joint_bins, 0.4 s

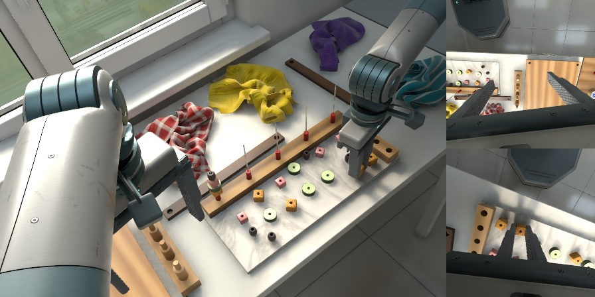R joints 98 33 -99 127 -87 82 -88, 459 -110 36, 0 0 -100, -3 100 0, 23. L joints -22 136 35 105 132 -83 36, 507 348 301, 0 0 -100, 0 100 0, 128. Torso joints 575. Camera 219 409 780, 54 -38 -76, -70 -69 -15

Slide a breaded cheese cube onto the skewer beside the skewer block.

150 137 139 107 158 144 111 40 128 128 128 128 128 128 128 255 128
